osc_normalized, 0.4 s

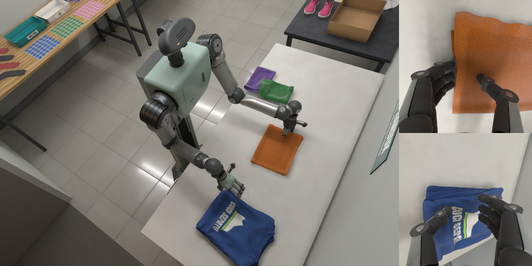R 459 -254 953, 44 2 -90, 90 2 44, 50, tips 0 -35 145, 23 33 147, 0 33 146, -23 33 147. L 546 276 823, 0 -11 -99, 3 -99 11, 42, tips 0 31 145, 23 -29 147, 0 -29 147, -23 -29 147. Base. Camera 697 -641 2266, -38 39 -84, 84 52 -14

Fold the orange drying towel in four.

[0.000, 0.000, 0.000, 0.000, 0.000, 0.000, 0.20, 0.000, 0.000, 0.000, 0.000, 0.000, 0.000, 0.000, 0.000, 0.000, 0.000, 0.000, 0.000, 0.000, -0.042, -0.007, 0.000, 0.000, 0.000, 0.56, 0.000, -0.034, 0.000, 0.000, 0.045, 0.000, 0.000, 0.036, 0.000, 0.000, 0.036, 0.000, 0.000, 0.000, 0.000]
